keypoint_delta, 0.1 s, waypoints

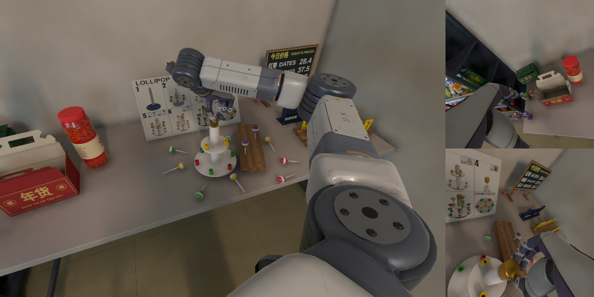R -20 391 599, 1 100 0, 67 -1 74, 13, tips 7 30 122, 24 63 125, 6 54 121, -10 43 56, -22 42 51. L -482 80 237, 0 100 0, 75 0 -66, 96, tips 15 12 123, 21 -106 124, 4 -106 125, -13 -107 122, -28 -104 102. Base. Head -48 42. Camera 628, 0 66 75, 100 0 0

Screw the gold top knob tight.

R492499505505500509487501490t502506499i499497499m500499499r500500500l500500500 L496502503501500499501500499 B500500500 E501500
